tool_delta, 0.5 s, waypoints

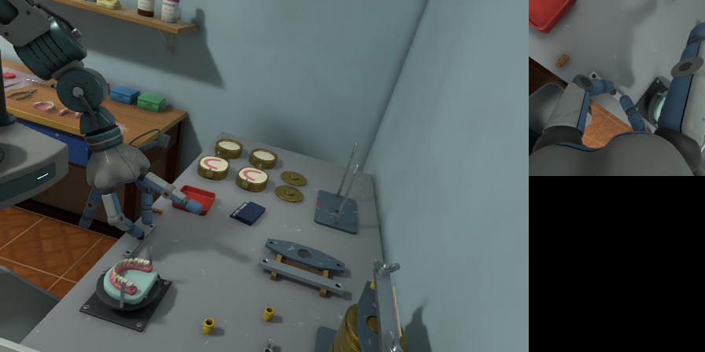R -142 456 594, 45 89 -10, -21 0 -98, 21, tips 0 -20 158, 125 0 137, 0 20 157, -124 0 138. Camera 504, 10 45 88, 98 -22 0

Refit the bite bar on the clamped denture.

R491500517500500501501t500500500i499500500m500500499r500500500
